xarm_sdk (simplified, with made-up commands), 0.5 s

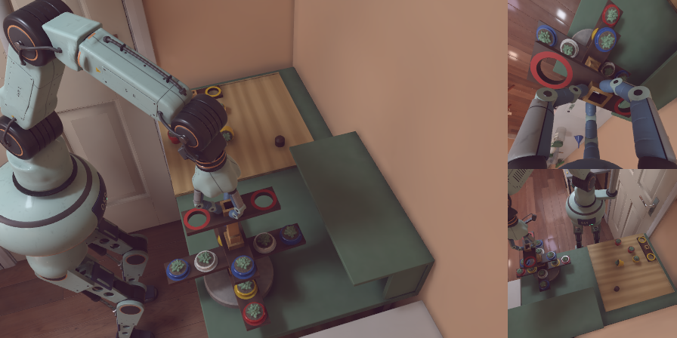R 446 -299 314, 10 1 -100, 97 20 10, 24, tips 0 -15 143, 21 9 145, -20 8 145. Base. Camera 473 -900 1130, 4 65 -76, 99 -11 -4
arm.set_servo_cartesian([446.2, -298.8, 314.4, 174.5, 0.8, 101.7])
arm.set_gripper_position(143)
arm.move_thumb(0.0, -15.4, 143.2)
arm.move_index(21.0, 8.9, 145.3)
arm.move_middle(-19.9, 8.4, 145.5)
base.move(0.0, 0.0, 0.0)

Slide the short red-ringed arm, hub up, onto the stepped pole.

arm.set_servo_cartesian([446.2, -298.8, 310.4, 174.5, 0.9, 101.7])
arm.set_gripper_position(54)
arm.move_thumb(0.0, -12.4, 142.2)
arm.move_index(0.0, 4.9, 136.3)
arm.move_middle(1.0, 5.4, 135.5)
